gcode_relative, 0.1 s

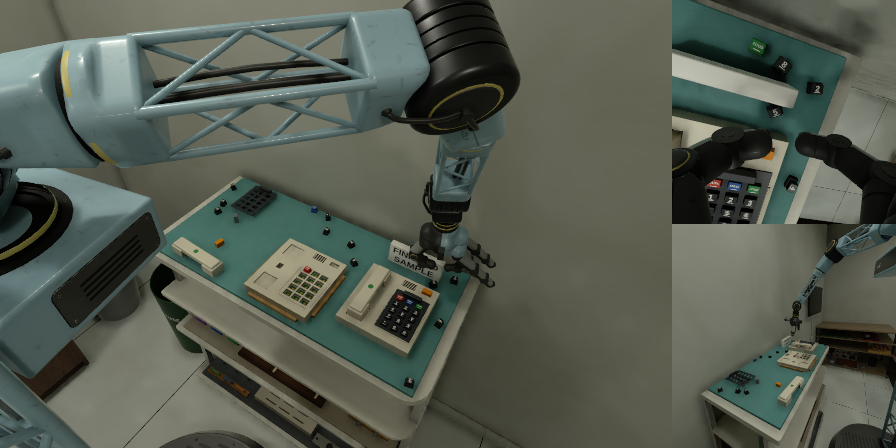R 669 -471 98, 15 -10 -98, 7 -99 12, 20, tips 0 -23 158, 30 124 157, 0 20 160, -30 125 156. Base. Camera -98 -452 896, 69 25 -68, 37 -93 3

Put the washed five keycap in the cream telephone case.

G91 G1 X0.8 Y0.7 Z-5.7
